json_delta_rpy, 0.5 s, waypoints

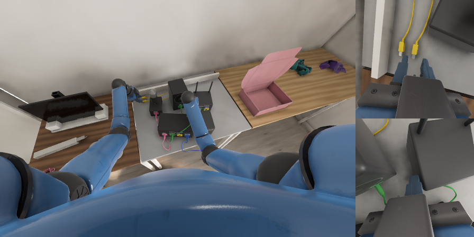R 596 -155 82, 41 -28 -87, -13 -96 24, 0. L 691 238 68, 27 -26 -93, -95 -23 -21, 31. Base. Camera 96 -4 781, 49 -4 -87, -8 -100 0

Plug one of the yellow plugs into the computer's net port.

{"right": {"position": {"x": -0.7, "y": -28.4, "z": -0.9}, "rotation": {"roll": -0.5, "pitch": 0.1, "yaw": 0.0}}, "left": {"position": {"x": 0.6, "y": -1.1, "z": -0.4}}, "base": {"forward": -0.1, "left": 0.1, "turn_left": 0.0}}
